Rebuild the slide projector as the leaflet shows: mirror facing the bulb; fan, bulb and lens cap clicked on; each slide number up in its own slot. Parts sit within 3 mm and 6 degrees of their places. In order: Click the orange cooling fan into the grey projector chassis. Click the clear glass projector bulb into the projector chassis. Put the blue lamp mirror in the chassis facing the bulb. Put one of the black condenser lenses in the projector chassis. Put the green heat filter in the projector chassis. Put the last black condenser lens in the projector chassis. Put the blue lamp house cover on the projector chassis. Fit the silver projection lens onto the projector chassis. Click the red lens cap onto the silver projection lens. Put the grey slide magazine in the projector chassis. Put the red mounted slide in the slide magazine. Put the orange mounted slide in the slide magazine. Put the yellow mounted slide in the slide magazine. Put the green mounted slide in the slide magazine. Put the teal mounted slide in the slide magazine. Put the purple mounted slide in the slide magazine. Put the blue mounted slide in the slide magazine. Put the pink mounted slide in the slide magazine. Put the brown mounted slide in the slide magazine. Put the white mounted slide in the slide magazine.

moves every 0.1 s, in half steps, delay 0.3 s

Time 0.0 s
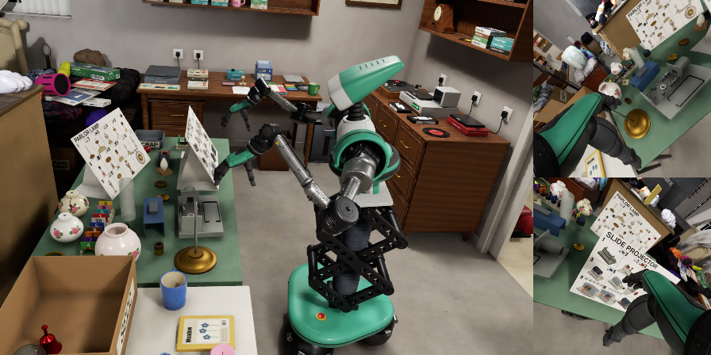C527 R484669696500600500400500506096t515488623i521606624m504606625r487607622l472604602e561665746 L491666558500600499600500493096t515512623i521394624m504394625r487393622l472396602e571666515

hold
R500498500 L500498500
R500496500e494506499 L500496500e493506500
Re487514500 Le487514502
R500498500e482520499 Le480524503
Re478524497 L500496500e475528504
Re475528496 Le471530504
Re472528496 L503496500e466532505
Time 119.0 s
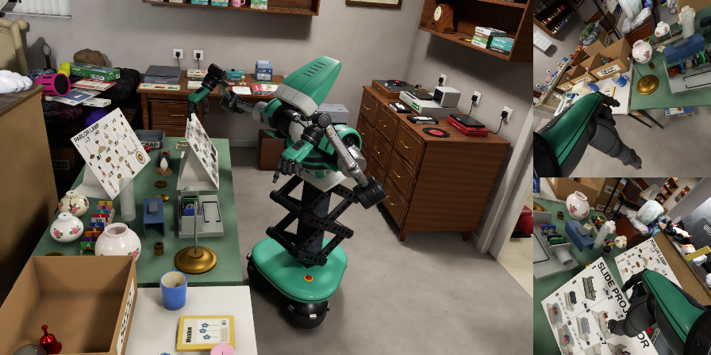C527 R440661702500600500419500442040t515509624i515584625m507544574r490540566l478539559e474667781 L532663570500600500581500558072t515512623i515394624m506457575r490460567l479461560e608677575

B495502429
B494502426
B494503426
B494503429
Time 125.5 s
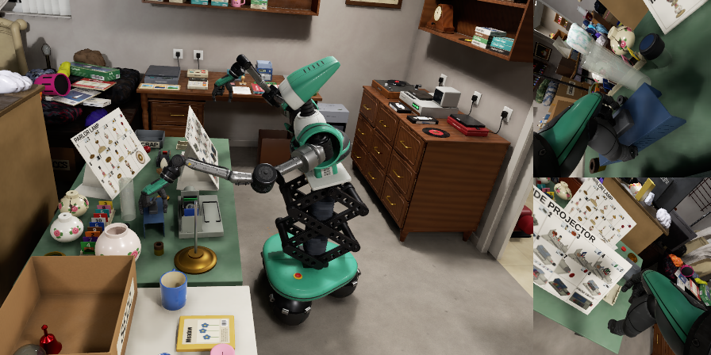C527 R461661770500600500401500486040t515509624i515584625m507544574r490540566l478539559e528667824 L411723593507596474597500524046t515496624i515413625m506457573r490460565l479461559e516687607

Lm500500497
Lm500500497r500500497l500500498
L502496499m500500497l500500498
L503480500m500500497r500499497l500500498
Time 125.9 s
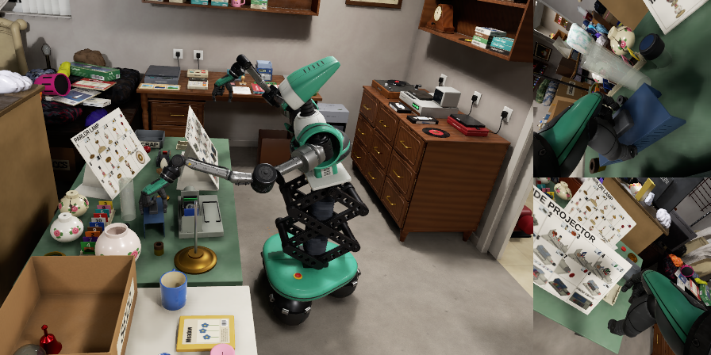C527 R461661770500600500401500486040t515509624i515584625m507544574r490540566l478539559e528667824 L411723594506596474597500524046t515496624i515413625m506457569r490460562l479461555e516687607

L506456501
L524432505501502502500m500499497r500499498l500499499
L544418509
L557410510500502500500e532482456
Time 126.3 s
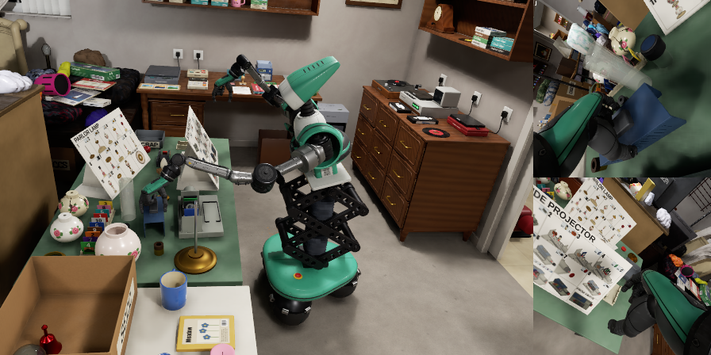C527 R461661770500600500401500486040t515509624i515584625m507544574r490540566l478539559e528667824 L412719593506596474597500524046t515496624i515413625m506457565r490459558l479461553e516685607

L564410509500504500500m500499499r500499499l500499499
L578424511502504499500
L588444511502504499500
L593466510500504497500r499499499l500499499
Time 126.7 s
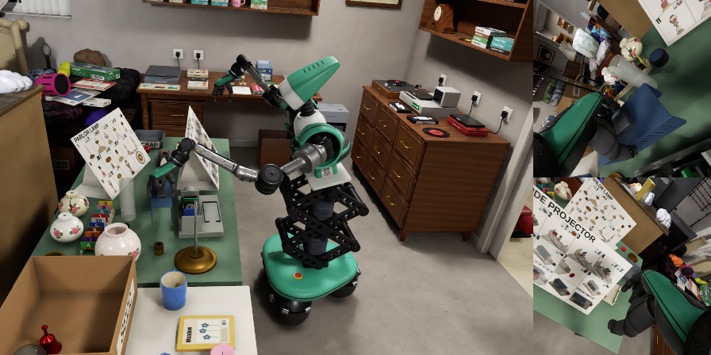C527 R461661770500600499401500486040t515509624i515584625m507544574r490540566l478539559e528667824 L423701595504596474598502522046t515496624i515413625m506455563r490459557l478460552e523682598

L588482507500504497500
L568494504
L545498504
L522500503
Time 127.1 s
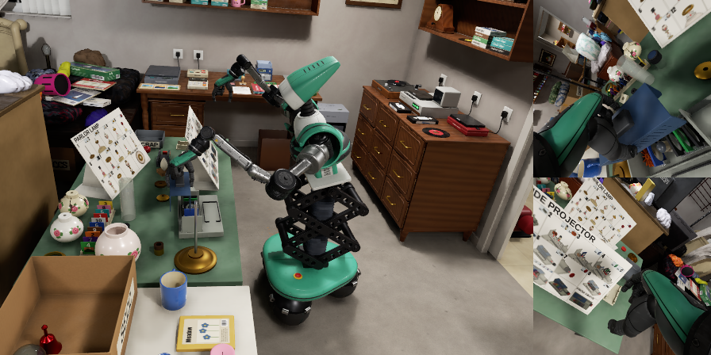C527 R461661770500600499401500486040t515509624i515584625m507544574r490540566l478539559e528667824 L441693597504596473598502519047t515496624i515413625m506455563r490458556l478458551e535683588

hold
hold
hold
hold
